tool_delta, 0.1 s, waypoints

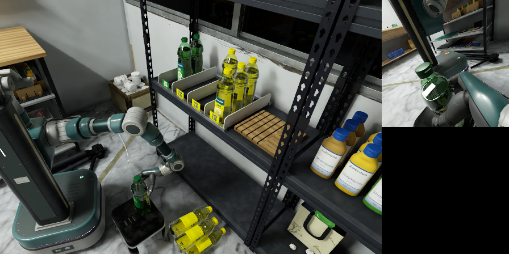R -234 1003 712, -40 58 -71, -87 0 49, 85, tips 15 -3 124, 20 95 127, 4 99 125, -13 100 122, -28 97 106. Base. Camera 1360, 1 64 77, 100 -1 0

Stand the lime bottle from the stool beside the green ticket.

R502500503501501499491t500509500i501508498m500488500r500488500l500493503 B500500500
